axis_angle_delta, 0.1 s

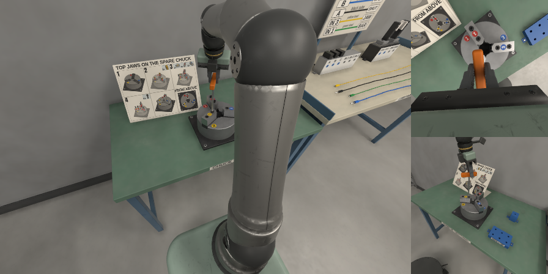R 570 -129 1108, 20 -12 -97, -51 -86 0, 19. Camera 4 123 1486, 60 -23 -77, -36 -93 0

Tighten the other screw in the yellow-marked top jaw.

position: 0.0 0.0 -0.4; rotation: 0.22 -0.01 0.98 0.1; gripper: 0.0
